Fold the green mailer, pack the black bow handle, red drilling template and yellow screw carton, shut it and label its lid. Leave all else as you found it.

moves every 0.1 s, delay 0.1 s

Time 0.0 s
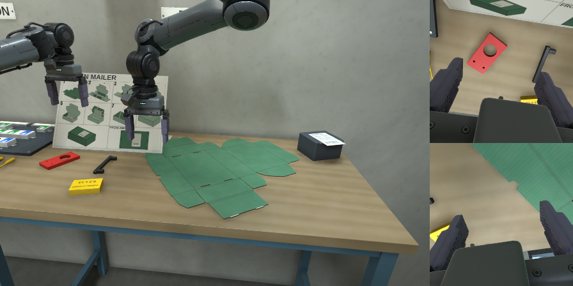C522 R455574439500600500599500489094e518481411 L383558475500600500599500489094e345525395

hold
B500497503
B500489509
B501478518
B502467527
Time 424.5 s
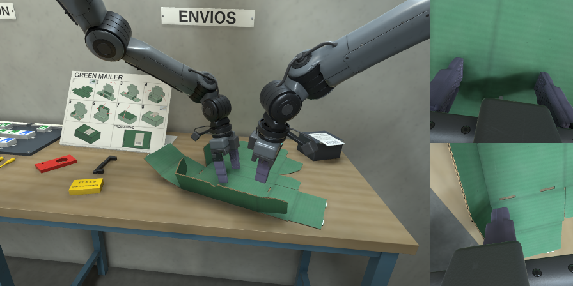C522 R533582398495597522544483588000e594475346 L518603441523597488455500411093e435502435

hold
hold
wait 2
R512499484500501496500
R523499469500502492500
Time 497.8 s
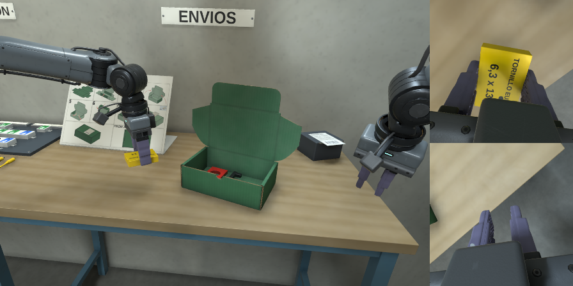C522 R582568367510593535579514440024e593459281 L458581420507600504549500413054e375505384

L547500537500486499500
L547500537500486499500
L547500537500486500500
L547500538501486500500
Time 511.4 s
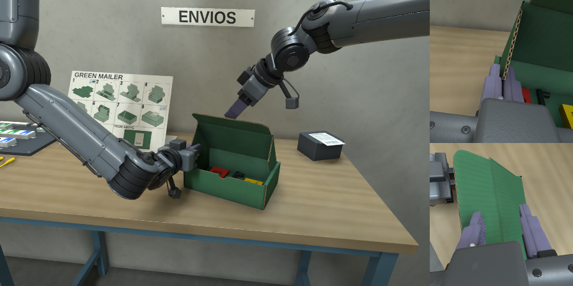C522 R515547422454576545543475587045e590484330 L491578436542512590591498458006e409517377

R501516491
R500516493
R500517496
R499518498
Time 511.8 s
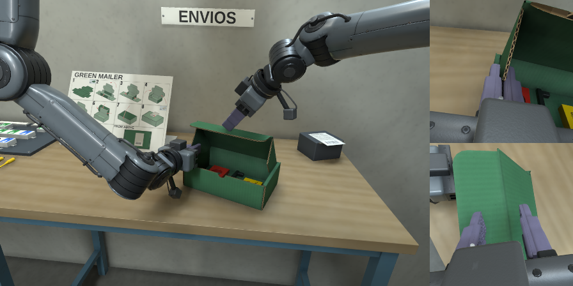C522 R514553419454576545543475587045e588486327 L491578436542512590590498458006e409517377

R499517501
R499516502
R499515504
R499514506
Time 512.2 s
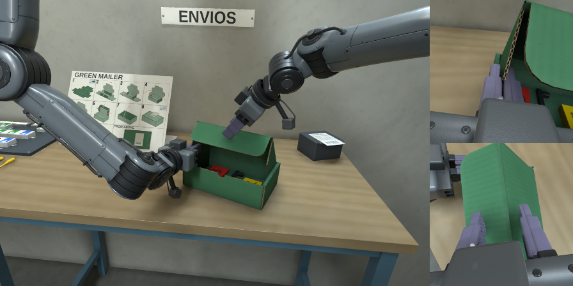C522 R514559420453576545543476587045e587488327 L491578436542512590591498458006e409517377

R499512508
R500512509
R500509506
R500506503
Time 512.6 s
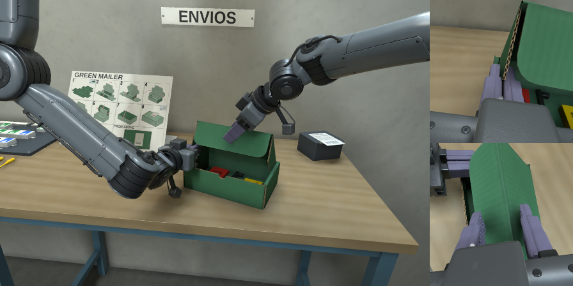C522 R515562423453576545543475587046e585489329 L491578436542512590591498458006e409517378

hold
hold
L500501501497503500540
L500502499493506499540
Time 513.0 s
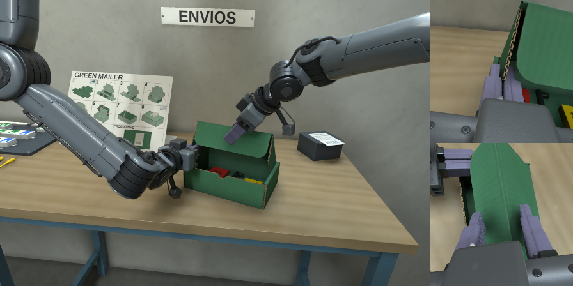C522 R515563423453576545543475587046e585490330 L491578436543513590590498457006e409517377

L498501481492507499540
L496498464491509501540
L488499465488518505540
L481499482487526508538
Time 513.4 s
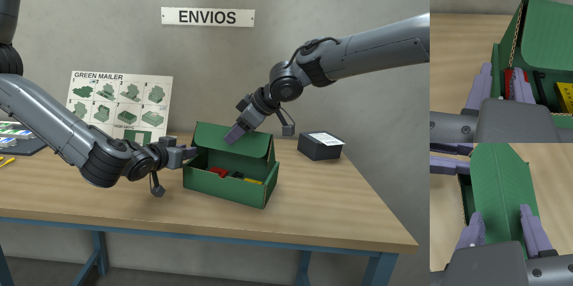C522 R515563423453576545543476587047e585490330 L484578428553526581584501445033e395514381

L475498493488529509500
L475498496488529509500
L475498503489527509500
L477498511491525508500
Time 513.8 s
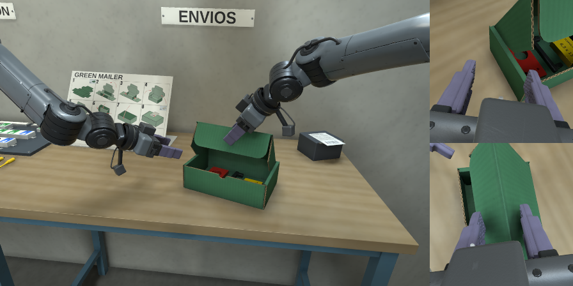C522 R515563423453576545543476587047e585490330 L474577432573546551552511415064e369500406

L481497519492524508500
L485497525493524508500
L488498528494523508500
L490498527495521509500
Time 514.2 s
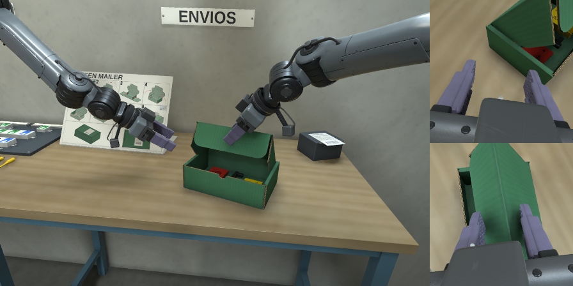C522 R515563423453576545543476587047e585490330 L473575443578559522515516402064e363484430

L491498527496520509500
L491498527496521510500
L494499527495521511500
L498501528494519510500
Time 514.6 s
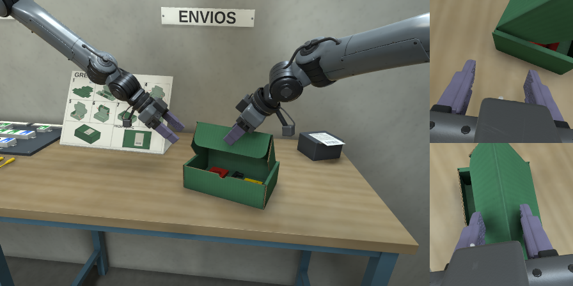C522 R515563423453576545543476587047e585490330 L477575455571571500481519404064e368478443

L506505536494511506500e517512539
L513509545493502503500
L520512547492500502500
L524514546491500502500
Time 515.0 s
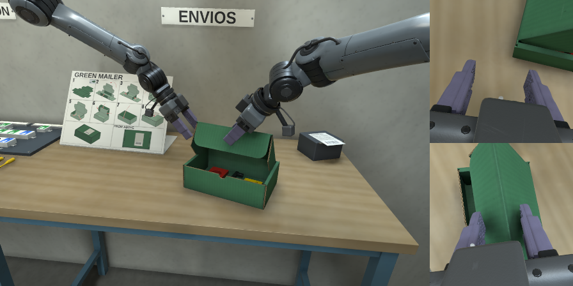C522 R515563423453576545543476587047e585490330 L490578467561579489467513407064e384483452

L528516542490501503500
L533518536491502504500
L541520524494503505500
L548522512497504506500
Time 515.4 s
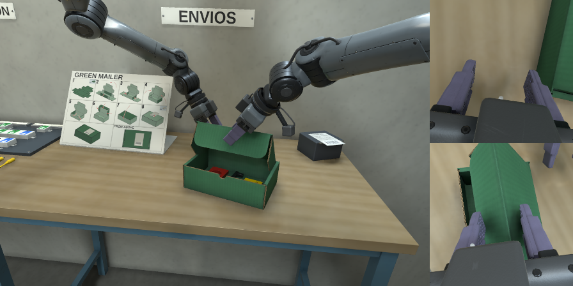C522 R515563423453576545543476587047e585490330 L512585473551584481463501407064e414490457

L552524503498505506500
L549522499499505505500
L529513498500503504500
L508504499
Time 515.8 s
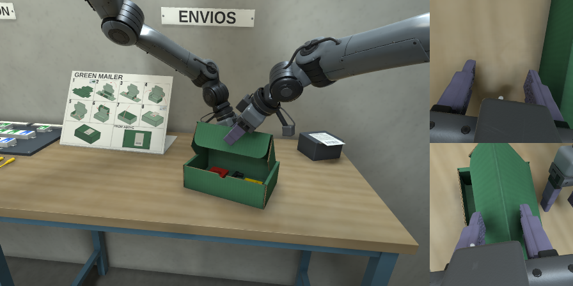C522 R515563423453576545543476587047e585490330 L530595461543588479456500410064e440494451

hold
hold
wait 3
L499501499
hold
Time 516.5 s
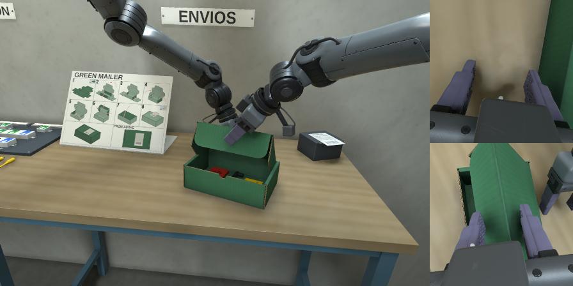C522 R515563423454577545543476587047e585490330 L530595460542588480456500410064e442494450

hold
hold
L500500496
R499502500 L500500491500499500500
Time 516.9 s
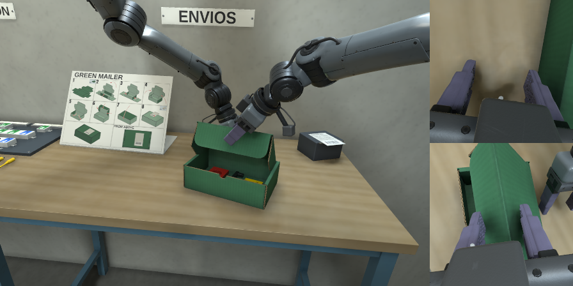C522 R515563423454577545543476587047e585490330 L530595460542588480456500410064e442494450

R500508498500499500500 L500500490
R501515495500498500500 L501500492
R501518494500498500500 L501499496
R501518494
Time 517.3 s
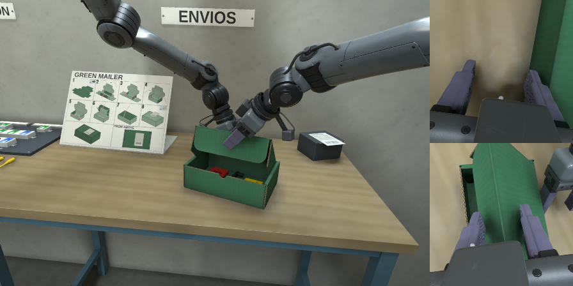C522 R515567422452576544542475588047e584490329 L528595457542588480457500410064e438495450

R501517494
R501517494e497503499
R501517495
R501515495
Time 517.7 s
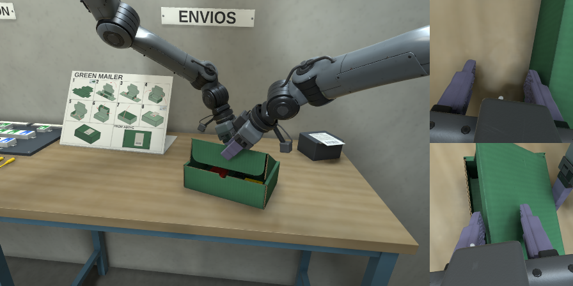C522 R514573420452576544541475588047e583492329 L528595457543588480457500410064e437495450

R503512489
R503508484
R504507482
R504508483
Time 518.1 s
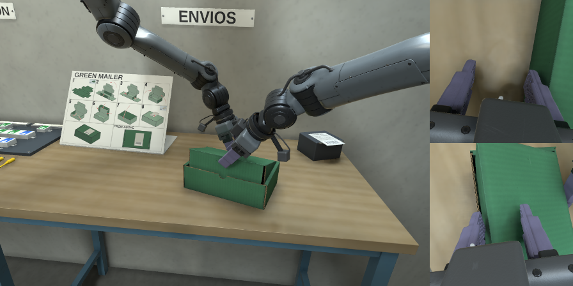C522 R512577415453576544541475588046e582494326 L528595457542588480457500410064e437495450

R502509486
R501507492
R500503497
hold
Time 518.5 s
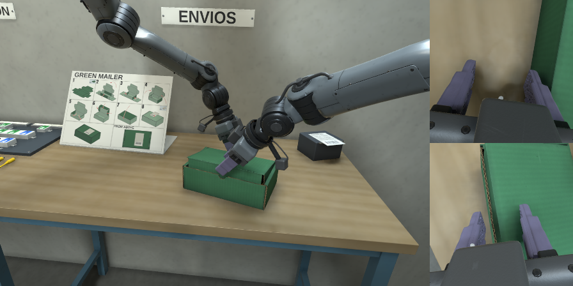C522 R510580411453576544541475588046e581495323 L528595457542588480457500410064e437495450

R500501499500500500500
R500504497
R500509495499500500500 L501500500
R500514495
R501516496
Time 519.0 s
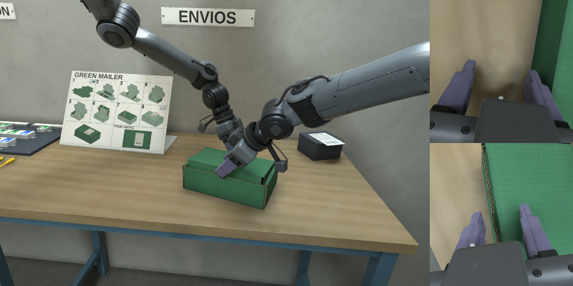C522 R510581411452576544541475588046e580495323 L528595457542588480457500410064e437495450

R501514497
R500510498 L500501499
R500506499
hold
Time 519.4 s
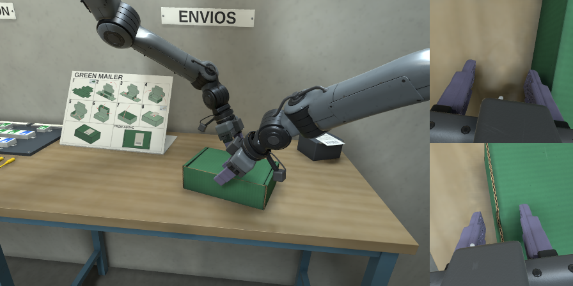C522 R509586410452576544541475588046e578497323 L528595457542588480457500410064e437495450

hold
R502484500499500497500 L484482501502499500500
R506464502499501496500 L468466501504499501500
R516460513499501496500 L456463498504500501500
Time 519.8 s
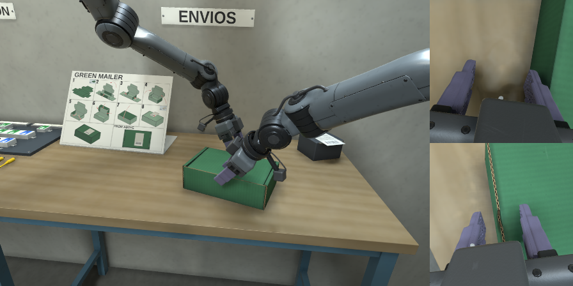C522 R510584409453577543541476588046e579496323 L526592458543588481458501409064e433495452

R532471519499501496500 L456467491504501500500
R541482523500501496500 L459472478504501501500
R543489523500500496500 L463477466504500501500
R544491525500500497500e519476502 L468481457504500500500
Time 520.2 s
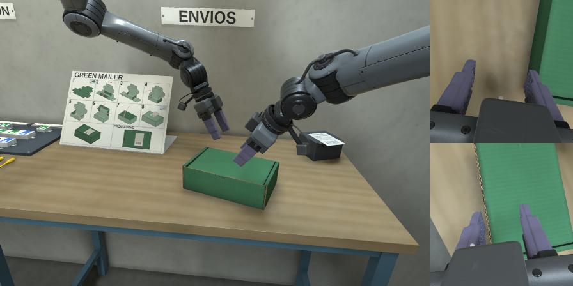C522 R524571408458581541542477588046e588487318 L508577466545588487458508410064e409488457

R545492525500501497500e518476501 L473484453504500500500
R545492525500501496500 L476485450504500501500
R545492524500501496500 L476485450504500501500
R544492525500501496500 L475485451505501500500
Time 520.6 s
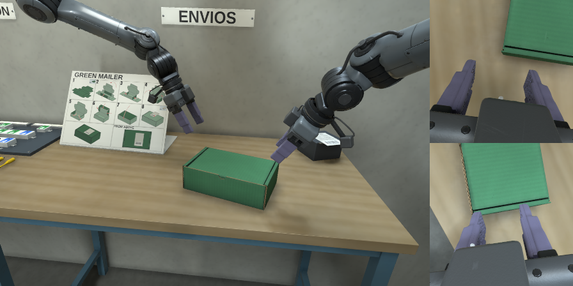C522 R546567405462584539541478588046e595477313 L486569457548587493459515410064e384479454

R541493523499500497500 L477487454504501500500
R525495514500500498500 L486492471502500500500
R509498505
L500500500500500500500
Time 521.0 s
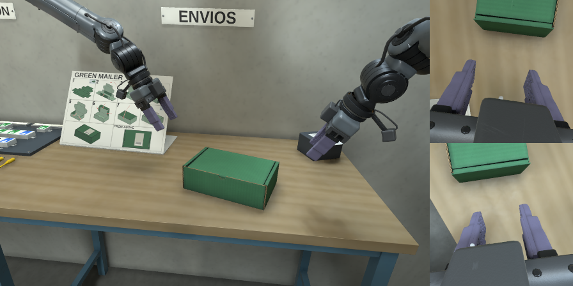C522 R565564402465586537541479589046e597470310 L468564448550586497459521411064e367466450

hold
hold
hold
R499501500
R498501500
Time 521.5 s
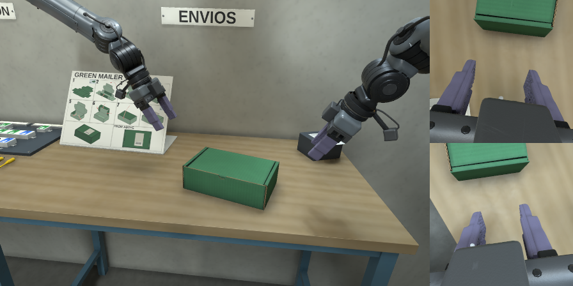C522 R565564402465586537541479589046e598470310 L468564448550586497459521411064e367465450

hold
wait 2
R500499500
Re502501501 Le498500502
Re503504500 L500499500e497502502
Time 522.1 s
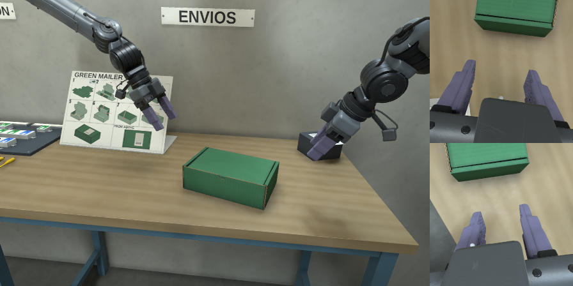C522 R565564402465586537541479589046e597471311 L468564448550586497459521411064e367466450

Re504507499 Le497504500
R500499500e504508499 Le497506499
Re504509499 Le496507499
Re504510499 Le496507499
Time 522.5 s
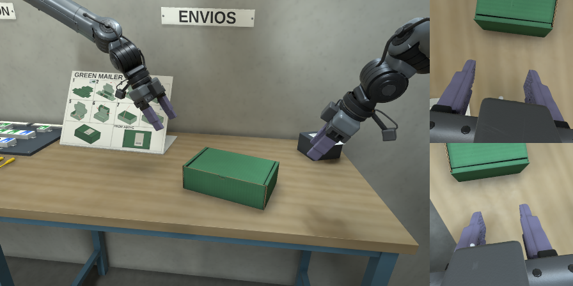C522 R565564403465586537541479589046e599473310 L468564448550586497459521411064e366467451

Re504510499 L500500500e497507499
R500500500e503509499 Le497507499
Re502508500 Le498506500
R500501500 L500501500
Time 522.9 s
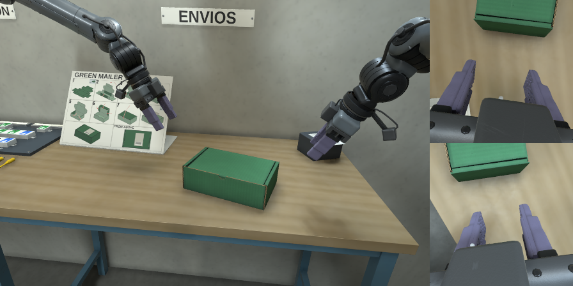C522 R565564402465586537541479588046e600478308 L468563448550586497459521411064e364470451

Re500503500 Le500503500
hold
hold
hold
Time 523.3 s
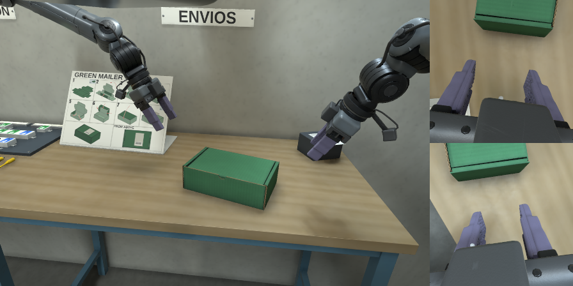C522 R565564402465586537541479589046e600479308 L468564448550586497459521411064e364472451

R500500500
hold
B505500506
B517499520
B532498537
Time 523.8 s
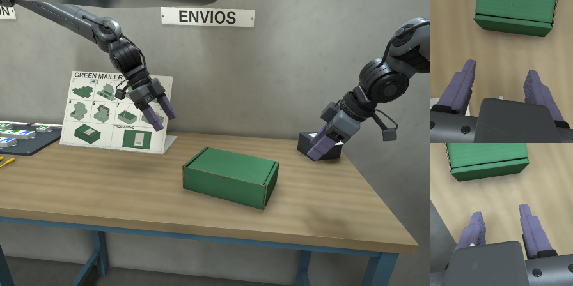C522 R565564403465586536541479589046e601479309 L467564448550586497459520411064e364472451

R499499504500500500500 B545498551
B552499558
B551499558
B544499551
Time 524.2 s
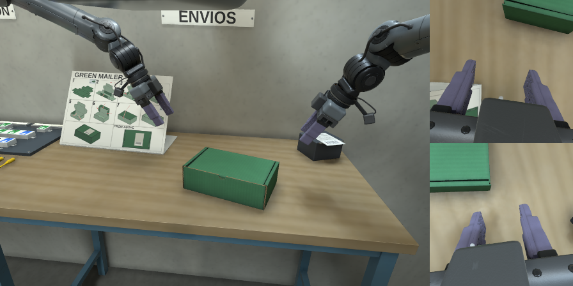C522 R567564432460586531528479594046e616479343 L464564462550586504472521406064e361472450

B532499537
B516499520
hold
hold
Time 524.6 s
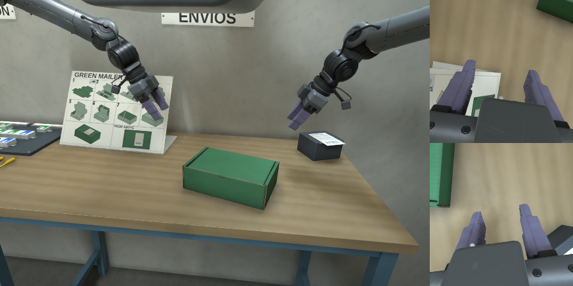C522 R565563456457586526516479596046e624479374 L460563474549586510484521404064e359472449

hold
hold
hold
hold
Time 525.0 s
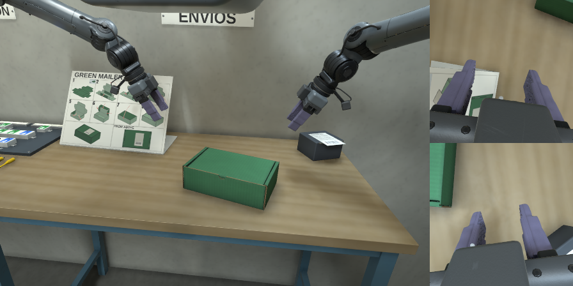C522 R565564454457586526516479596046e624479372 L459564472549586510484521404064e358472448

R518503508513500501484
R537506515525499503500
R546507515529499503500
R544506517530500503500
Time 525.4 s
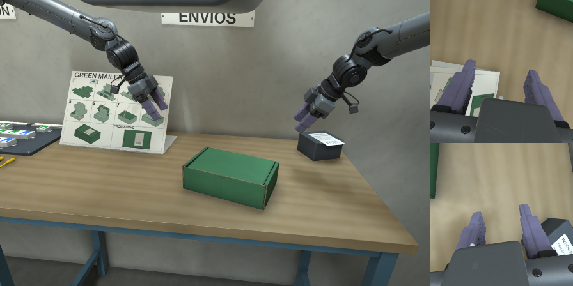C522 R573565455461582541514461591046e625477363 L459564472549586510484521404064e358472448

R544505517531500503500
R545504516531500503500
R546503516530500502500
R545503515530499502500
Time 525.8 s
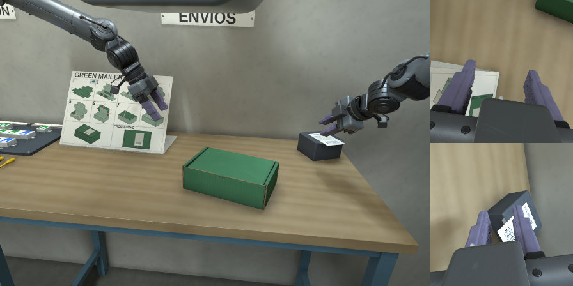C522 R594567455469561573507425566030e625473349 L459564472549586510484521404064e358472448

R544503515531499503500
R541503512529500503500
R524502506518500501500
R508501501
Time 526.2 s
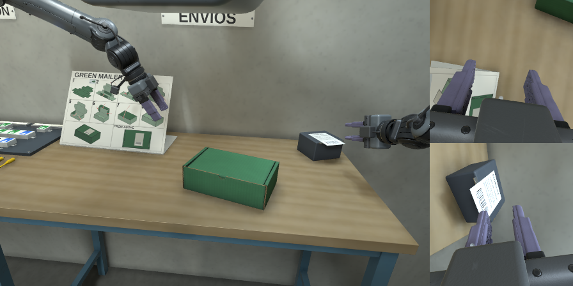C522 R615568454473528592495404528030e621484349 L459564472549586510484521404064e359472448

R501499501
R500500500
R499503501500500501500
R496514505502500502500
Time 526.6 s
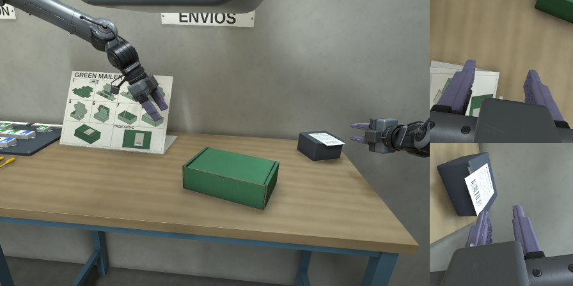C522 R616568454474524593493403523030e620486349 L459564472549586510484521404064e359472448

R491525510504501503500
R488530513505501504500
R488529514505500503500
R487523517503500502500
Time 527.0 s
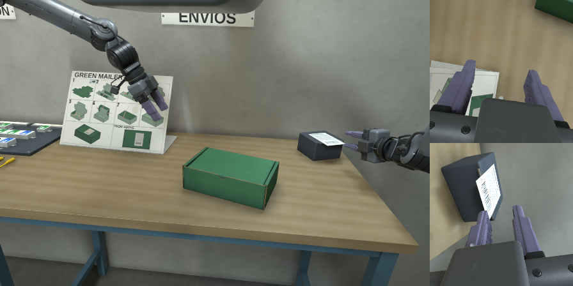C522 R615578458474518595495402517030e613500355 L459564472549586510484521404064e359472448

R485517519
R485510520
R487504518
R493501511500500500500
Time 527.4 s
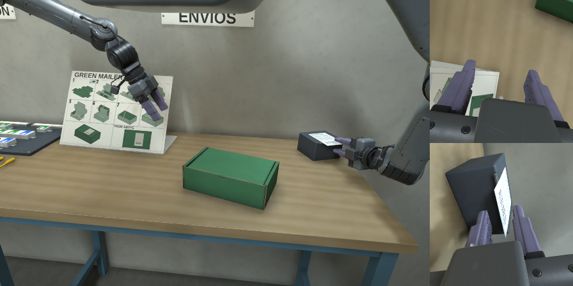C522 R612586468473514595496401514030e604510365 L459564473549586510484521404064e359472448

hold
hold
hold
hold
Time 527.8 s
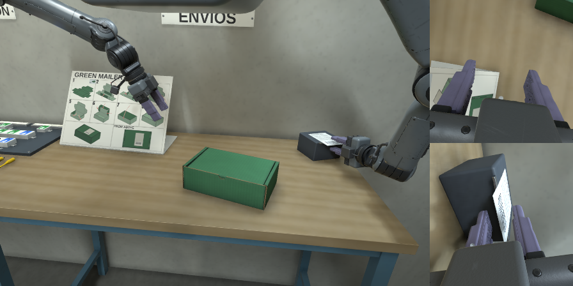C522 R611586471473514595496401513030e603511367 L459564472549586510484521404064e359472448

hold
hold
R501500499
hold
hold
hold
R500500500500500500470
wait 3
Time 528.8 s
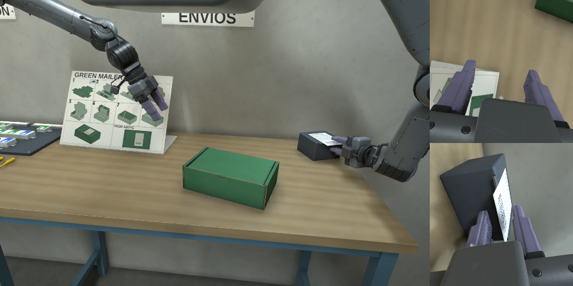C522 R611586471473514595496401514030e603511367 L459564472549586510484521404064e359472448

hold
hold
hold
hold
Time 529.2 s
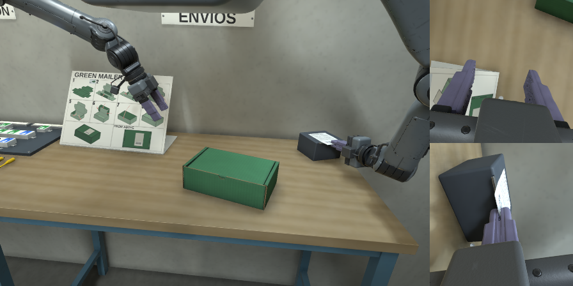C522 R611585471473513595496401513000e604511367 L459564472549586510484521404064e359472448

hold
hold
hold
hold
R504503494
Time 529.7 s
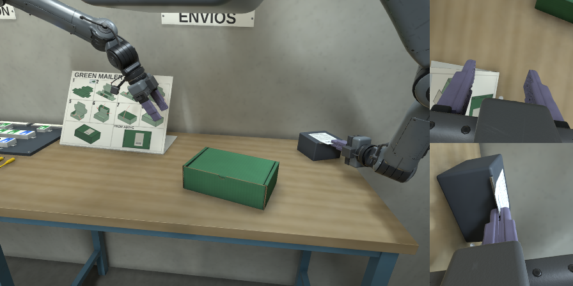C522 R611585471473512596497401512000e603512367 L459564472549586510484521404064e359472448

R512501483e511493493
R520497472
R524493469
R519488477499500499500
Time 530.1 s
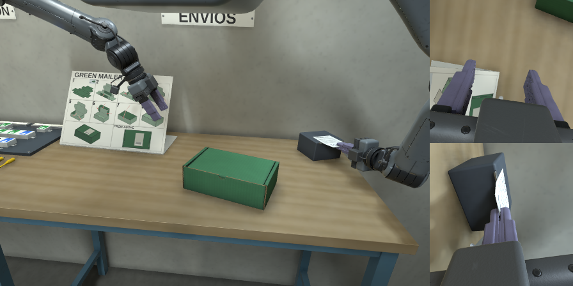C522 R614584461474514595496401514000e606509363 L459564472549586510484520404064e358472448

R514484480498500499500
R513479482498500499500
R511474486
R507471491
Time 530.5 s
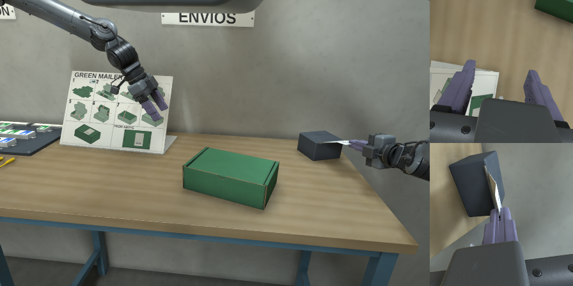C522 R617576451474517595496401517000e614498352 L459564472549586510484521404064e359472448

R504469494
R502476496
R501489499
hold
